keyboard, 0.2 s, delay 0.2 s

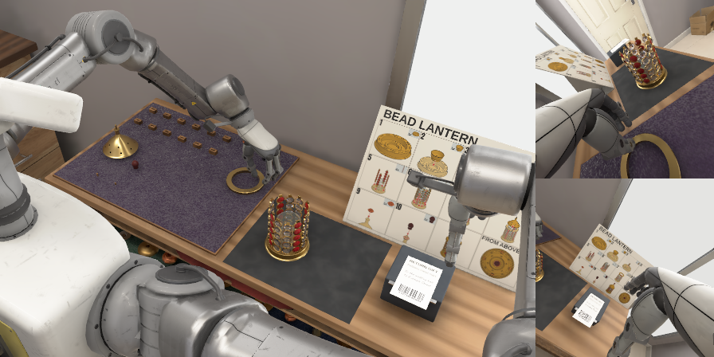R 318 618 567, 0 100 0, 50 1 86, 104, tips 9 -10 133, 25 112 135, 6 113 135, -11 113 131. L -5 885 1004, 0 100 0, -86 0 51, 22, tips 15 -32 134, 25 -69 136, 7 -70 135, -11 -44 71. Base. Camera 939, 1 67 75, 100 -2 0

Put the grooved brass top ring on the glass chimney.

L> d1 f15 w1
